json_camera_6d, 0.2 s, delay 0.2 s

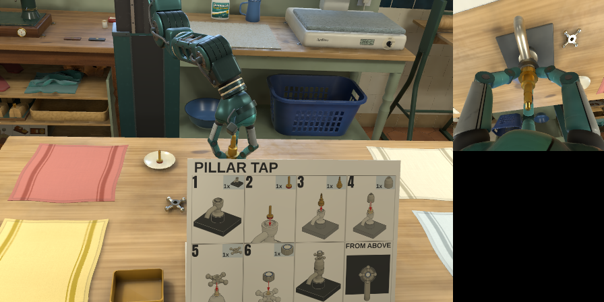R 14 5 1015, -7 83 55, -80 -38 47, 29, tips 0 -24 152, 20 11 152, -18 11 152. Base. Camera 716, 7 -83 -55
{"arm": {"position": [0.014, 0.005, 1.015], "rotation": [-0.600, 0.407, -0.689, -0.797, -0.379, 0.470], "gripper": 0.029, "thumb": [0.000, -0.024, 0.152], "index": [0.020, 0.011, 0.152], "middle": [-0.018, 0.011, 0.152]}, "base": [0.000, 0.000, 0.000]}

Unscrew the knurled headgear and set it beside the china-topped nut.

{"arm": {"position": [0.013, 0.003, 1.012], "rotation": [0.211, 0.551, -0.807, -0.975, 0.055, -0.217], "gripper": 0.013, "thumb": [0.000, -0.007, 0.144], "index": [-0.001, 0.000, 0.140], "middle": [0.002, -0.001, 0.140]}, "base": [0.000, 0.000, 0.000]}
